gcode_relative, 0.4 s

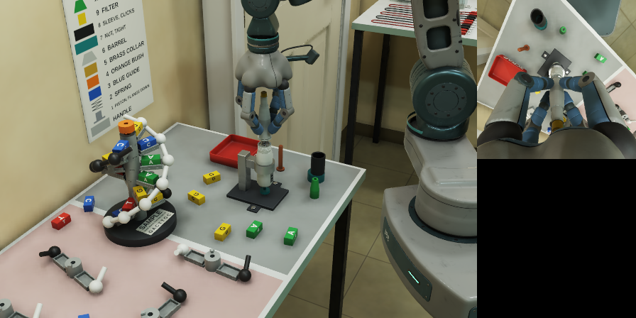R 335 -288 183, 0 0 -100, 73 68 0, 19, tips 0 -20 156, 20 0 158, 0 19 157, -18 0 158. Base. Camera 563 723 727, -14 -84 -52, -98 19 -3

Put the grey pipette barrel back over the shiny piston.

G91 G1 X0.1 Y-0.1 Z-9.4 A0.0 B0.0 C0.0 S4.4
